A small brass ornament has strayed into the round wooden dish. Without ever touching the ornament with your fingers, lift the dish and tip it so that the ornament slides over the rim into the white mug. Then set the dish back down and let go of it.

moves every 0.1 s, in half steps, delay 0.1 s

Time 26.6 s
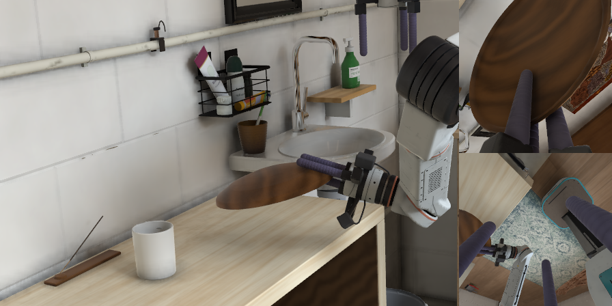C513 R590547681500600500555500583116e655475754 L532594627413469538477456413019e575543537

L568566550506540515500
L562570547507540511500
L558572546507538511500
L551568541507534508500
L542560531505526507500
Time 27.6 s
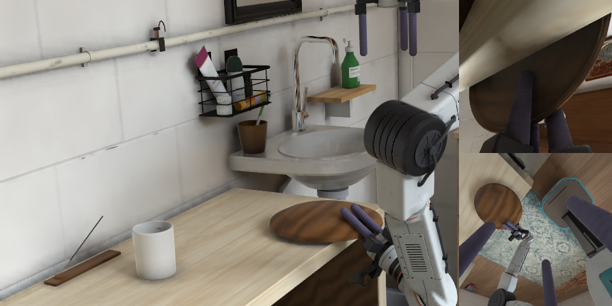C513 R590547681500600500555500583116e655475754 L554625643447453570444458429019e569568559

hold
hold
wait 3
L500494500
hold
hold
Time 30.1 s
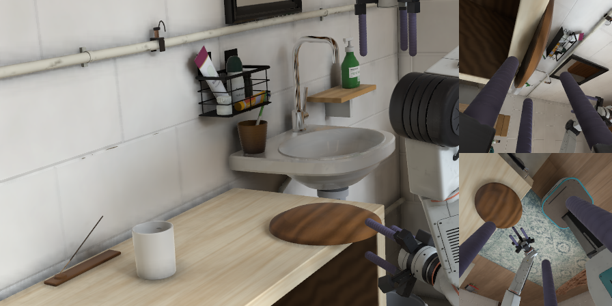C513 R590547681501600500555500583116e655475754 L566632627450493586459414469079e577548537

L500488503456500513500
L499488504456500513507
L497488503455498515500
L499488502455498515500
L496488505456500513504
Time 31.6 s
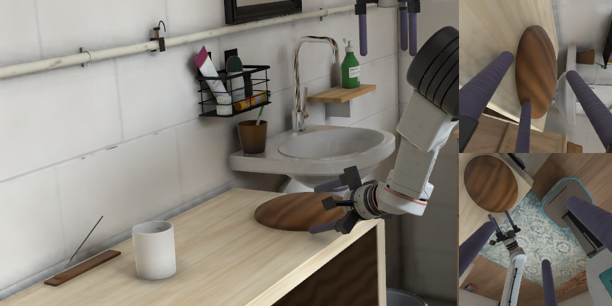C513 R590547681500600500555500583116e655475754 L539628653445537575478407530090e578538534

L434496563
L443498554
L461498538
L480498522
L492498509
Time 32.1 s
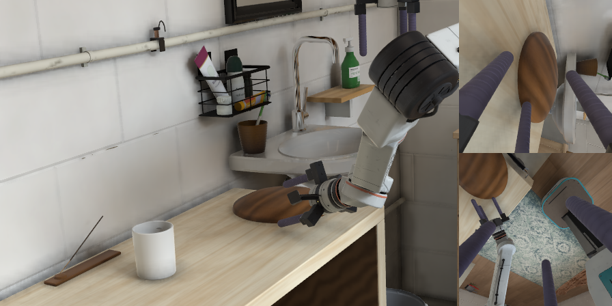C513 R590547681500600500555500583116e655475754 L526628666445537575478407530090e568539545

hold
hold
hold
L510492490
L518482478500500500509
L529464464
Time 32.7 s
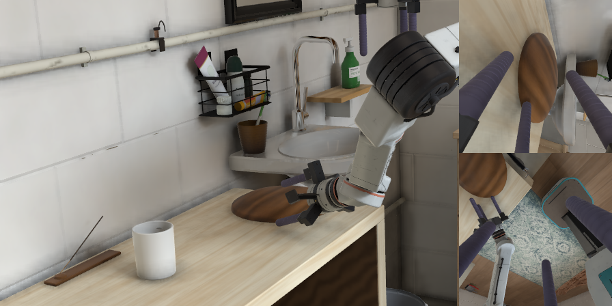C513 R590547681501600500555500583116e655475754 L527627665445537574478407530090e570538542

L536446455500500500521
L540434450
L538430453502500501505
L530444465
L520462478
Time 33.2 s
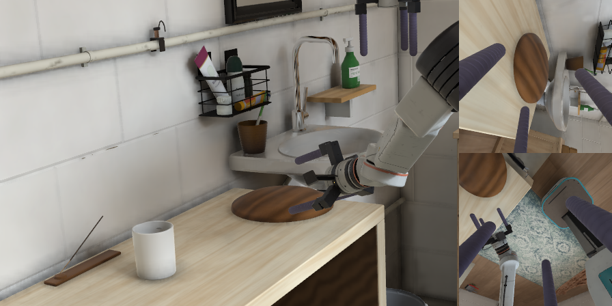C513 R590547681500600500555500583116e656475754 L536612652444537574478407530116e589533524

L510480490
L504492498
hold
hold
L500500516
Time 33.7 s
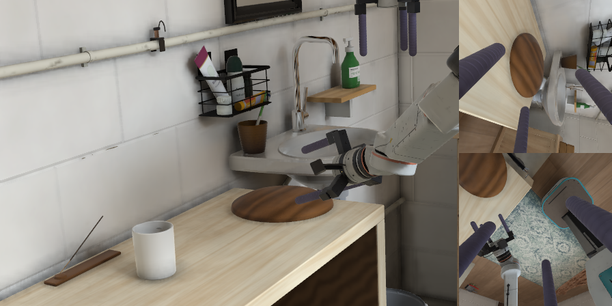C513 R590547681501600500555500583116e655475754 L538608650445537575478407530116e593533521

R504498501 L497502536499500502500
L491504562
L488506582499502502500
L487508592497502503500e413508586
L487508595497500503500
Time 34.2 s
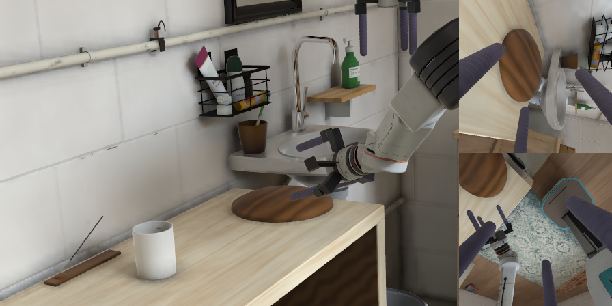C513 R590547681500600500555500583116e655475754 L535610665445537575479407530116e574535537

L489508594
L489506594497500503500
L488510588e440490606
L489514581e447478614
L490518564499500502500e461480599
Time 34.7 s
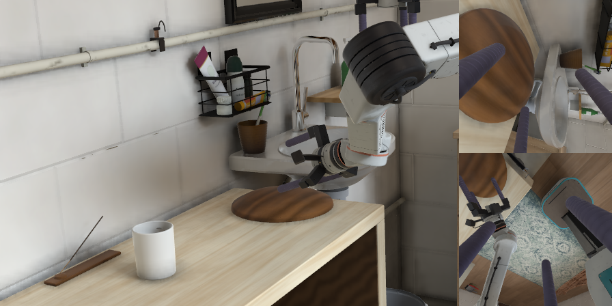C513 R590547681500600500555500583116e656475754 L530613691444537575481407532116e556533566

L491524539e475484572
L493526518e485492550
L495524509e491498534
L494518501e494496523
L491516492e496492515
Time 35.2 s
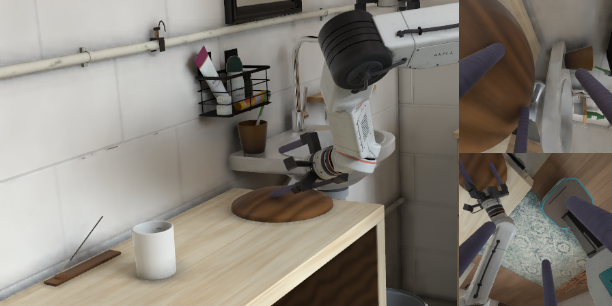C513 R590547681500600500555500583116e655474754 L527619699444536575482407532115e552531579

L477516481e499488502
L464516468
L457516460497500497500
L455516454
L458516456
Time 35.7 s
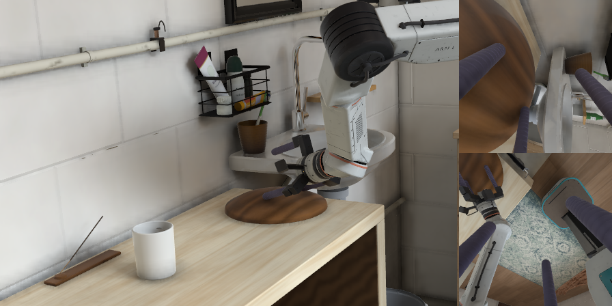C513 R590547682500600500555500583116e655475754 L520619694445536575482407532116e553528574

L469516465
L479516472
L487516482
L493516487
hold
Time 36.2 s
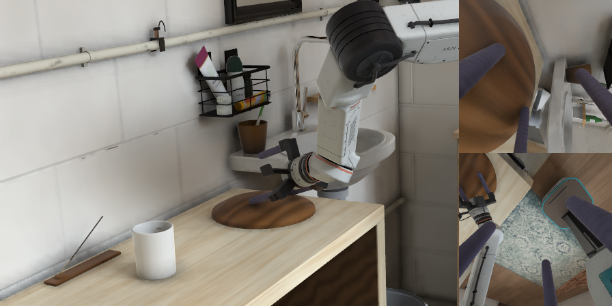C513 R590547681500600500555500583116e655475754 L515619689445536576482407531116e554528570

hold
L498518490
L494526485
L492536481
L492538481
L491538482
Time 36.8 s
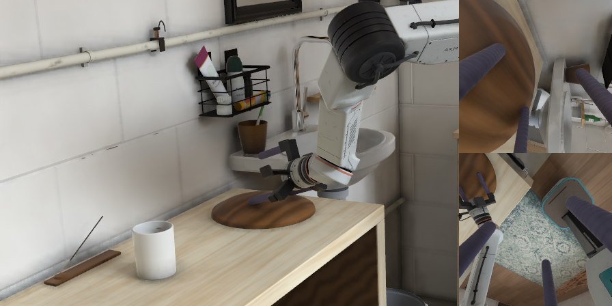C513 R591547681500600500555500583116e655475754 L514619688445534576483406530115e554529570

hold
hold
L494530485
L496518486e500500500
L501498493e499494494
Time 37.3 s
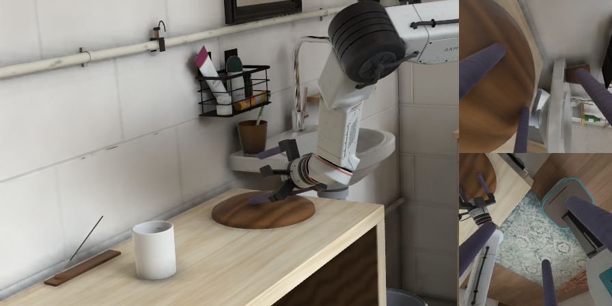C513 R590547682500600500555500583116e655475754 L514619688445536576482407531116e555528569

Re500496500 L508478493e502480494
L523458488e508472481
L537452476e514470467
L550460453e521470455
L559470437
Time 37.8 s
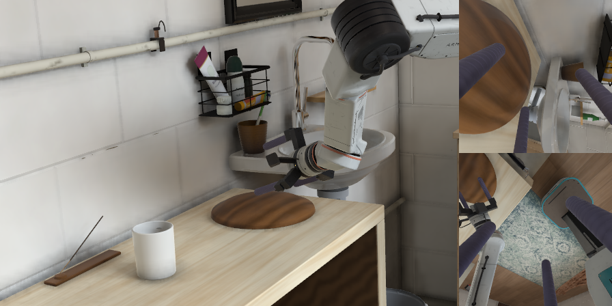C513 R590547681500600500555500583116e656474754 L521611681445538574482407533116e558521561

R501500498 L558480428
L552484429
L542486444
R503500503 L530490465
L522492479
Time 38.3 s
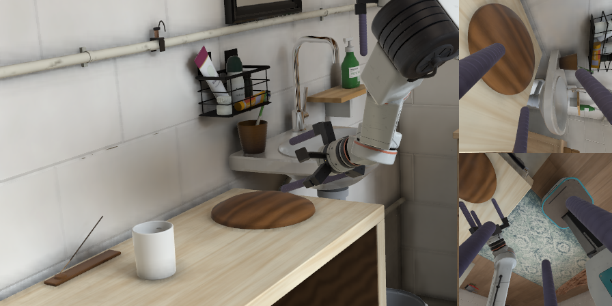C513 R590547681500600500555500583116e655474754 L533607665445537574482407533116e572524540

L518494484
L518494481
L518494478
L518492478
L517494483e527514476
